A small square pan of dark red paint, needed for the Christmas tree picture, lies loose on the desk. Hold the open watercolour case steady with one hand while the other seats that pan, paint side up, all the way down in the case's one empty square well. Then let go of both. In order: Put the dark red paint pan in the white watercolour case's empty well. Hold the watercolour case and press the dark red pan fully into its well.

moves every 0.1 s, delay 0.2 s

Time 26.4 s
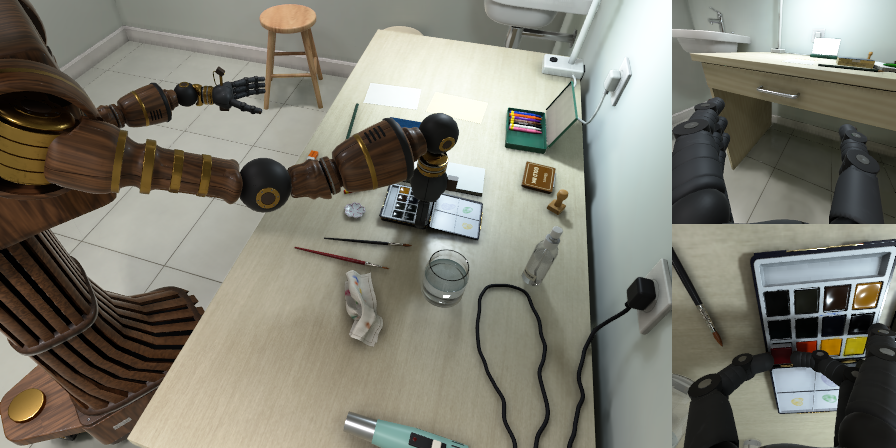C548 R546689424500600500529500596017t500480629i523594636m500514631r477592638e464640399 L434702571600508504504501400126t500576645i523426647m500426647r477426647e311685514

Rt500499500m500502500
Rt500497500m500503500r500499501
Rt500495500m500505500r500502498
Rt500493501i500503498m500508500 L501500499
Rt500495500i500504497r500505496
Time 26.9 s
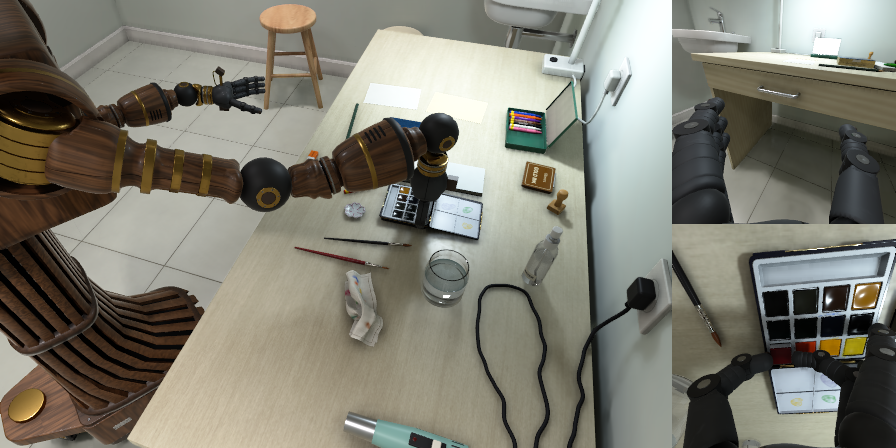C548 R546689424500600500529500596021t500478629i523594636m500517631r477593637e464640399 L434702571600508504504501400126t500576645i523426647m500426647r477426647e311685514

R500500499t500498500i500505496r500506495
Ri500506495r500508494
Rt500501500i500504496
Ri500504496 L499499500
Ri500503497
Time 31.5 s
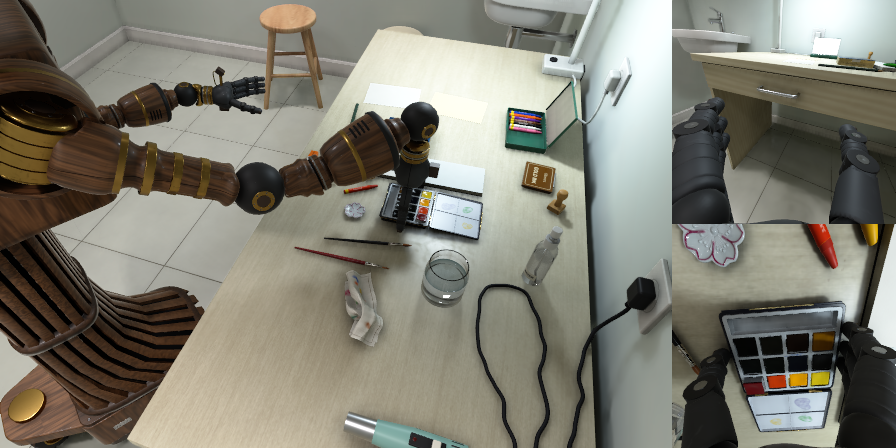C548 R538690436500600502529498596126t500426645i523572647m500572646r477571646e460646403 L434702571600508504504501400126t500576645i523426647m500426647r477426647e311686514

hold
R499498500 L500499500
L500500501
R500499501 L499500501
hold
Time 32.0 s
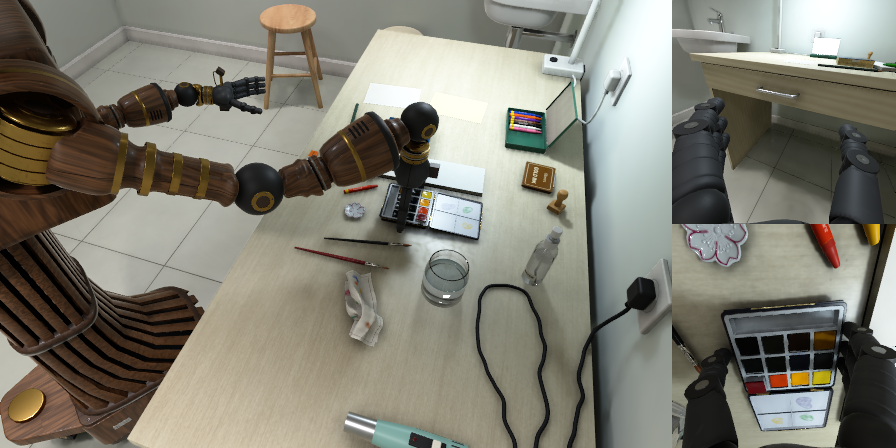C548 R538690436500600502529498596126t500427645i523572647m500572646r477572646e460646403 L434703571600508504503501400126t500576645i523426647m500426647r477426647e311686514

R499499500
hold
R500500500t500505500i500495500m500494500r500494500
hold
Ri500495500m500495500 L501499499
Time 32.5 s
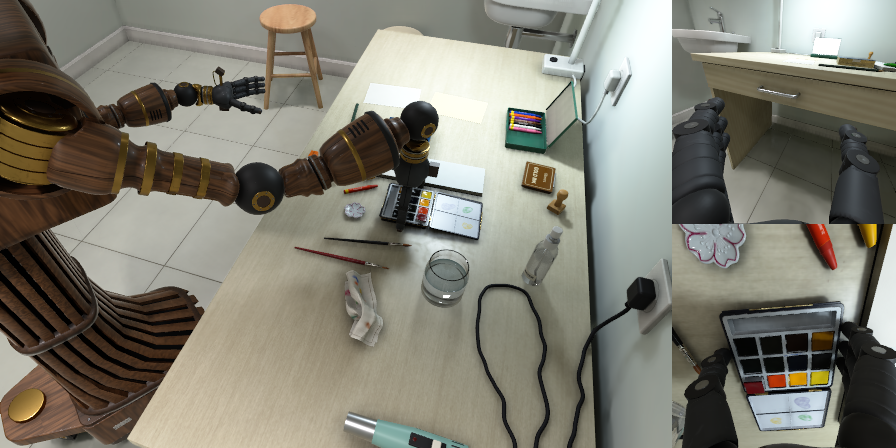C548 R538690436500600502529498596126t500427645i523572647m500572646r477572646e460646403 L434703571600508504504501400126t500576645i523426647m500426647r477426647e311685514

R500499500t500501500i500496500
R500499500t500498500i500495500m500500501r500500501
Rt500505502i500498501m500496501r500496501
Rt500514504i500496502m500493502r500492502
Rt500521504i500493502m500489502r500489502 L499500500
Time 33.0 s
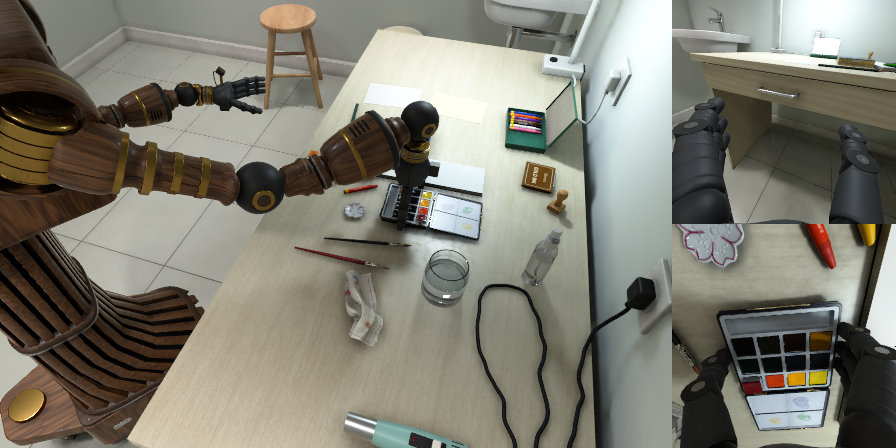C548 R538690437500600502529498596120t500429645i523565646m500567647r477567647e460646404 L434702571600508504504501400126t500576645i523426647m500426647r477426647e311686514

Rt500519504i500492502m500491502r500491502
Rt500518503i500492501m500490501
Rm500490502r500490502
hold
hold
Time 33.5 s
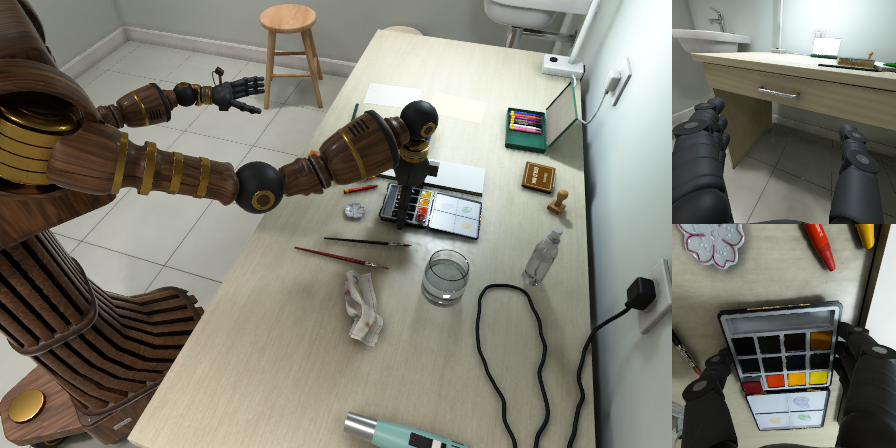C548 R538689437500600502529498596115t500432646i523565647m500565647r477565647e460646404 L433702571600508504504501400126t500576645i523426647m500426647r477426647e310686514

hold
hold
hold
hold
hold
R501500499 L500499500
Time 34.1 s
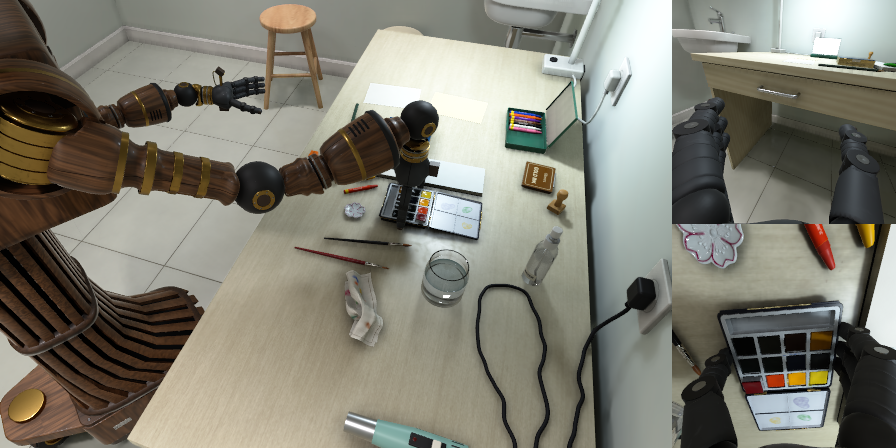C548 R538690437500600501529499596115t500432646i523565647m500565647r477565647e460646404 L434703571600508504504501400126t500576645i523426647m500426647r477426647e311686514

hold
hold
hold
R500500499 L500500500
R500500501 L499500501i500498499r500498499
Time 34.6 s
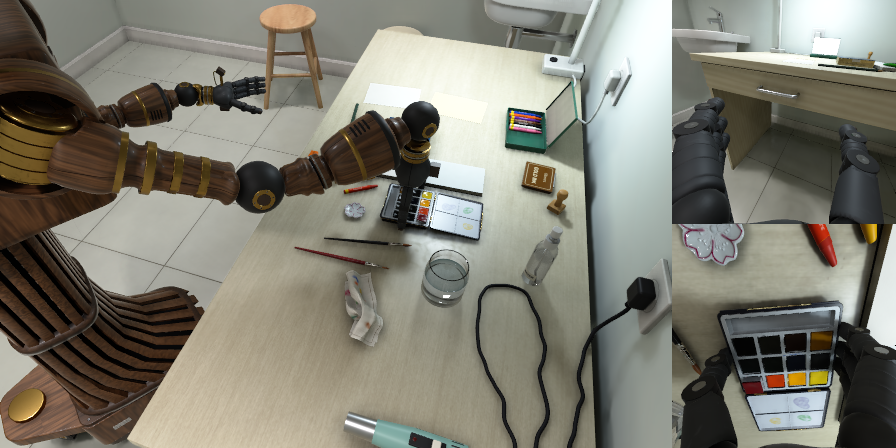C548 R539690436500600501529499596115t500432646i523565647m500565647r477565647e460646403 L434702571600508503503501400126t500576645i523426647m500426647r477426647e311686514

Li500491496r500491496
Li500483491r500483491
Li500481489r500481489
Li500480487r500480487
Li500485490r500485490
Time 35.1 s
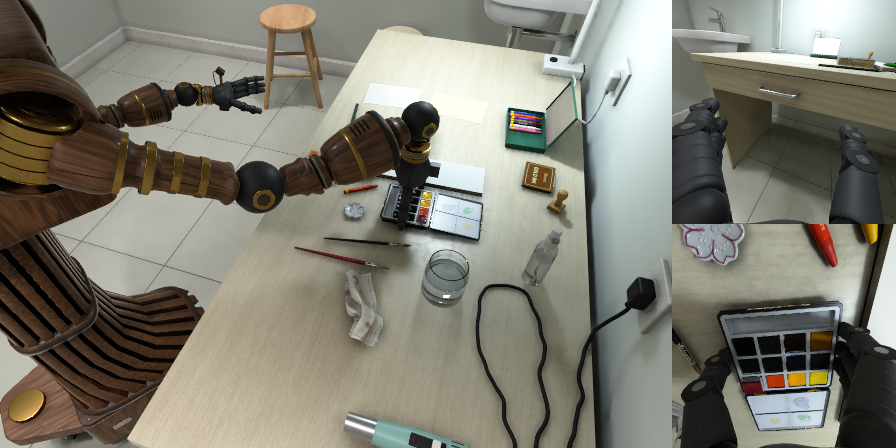C548 R539690436500600501529499596115t500432645i523565647m500565647r477565647e460646404 L434702571600508504504501400126t500576645i523415642m500426647r477415642e311685514

R499500500
R500500499 L501500499
R500500499 Li500499499r500499499
R499495500 L500498499499500500500t500491500m500509500
R498487499501499499500 L501494496497501501500t500488500m500512500
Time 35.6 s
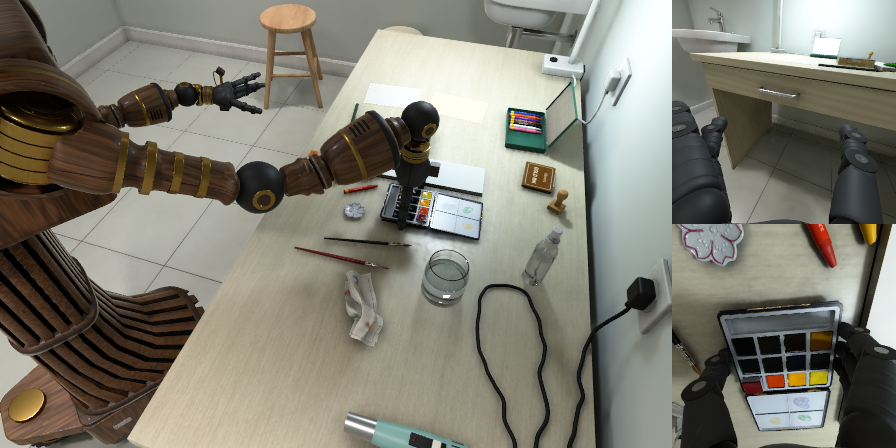C548 R539690437500600501529499596115t500432645i523565647m500565647r477565647e460646404 L434703571600508504504501400126t500576645i523399631m500426647r477399631e311686514

R500476499501500498500 L505491494495502502500t500489500m500511500
R501466498501500496500 L509488492492503502500t500491499m500511499
R501462502502503496500 L510485490490504502500t500492500m500511500
R499466509502508497500 L510483488489504503500t500493500m500511500
R498473516503511498500 L510482488489504503500t500494500m500512500
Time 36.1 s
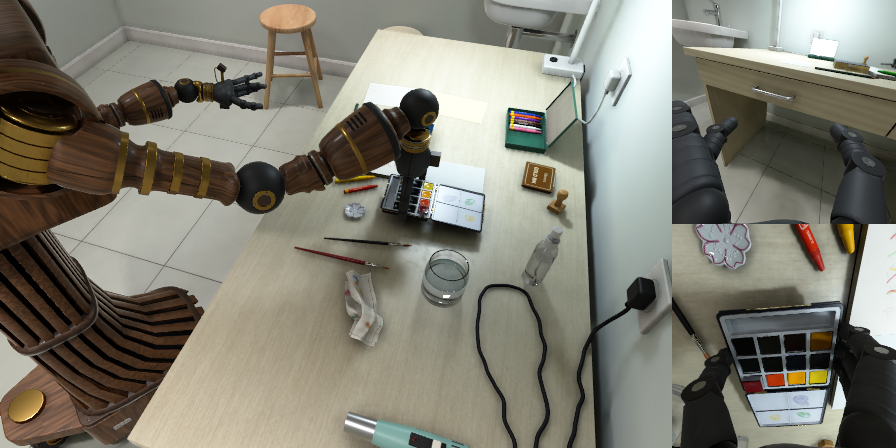C548 R539678437504600503528496596115t500432645i523565647m500565647r477565647e461645403 L437699568599511499500491400103t500562645i523399631m500441647r477399631e312685515

R497484522503514500500 L510481489489504503500t500493499m500512500
R497492524503516501500 L510482488488504503500t500493499m500512500
R497493524502517502500 L511482488488504503500t500492499m500512500
R497492523502517502500 L510482488488505503500t500492500m500512500
R495491524503516501500 L509481487488505503500t500491500m500511500
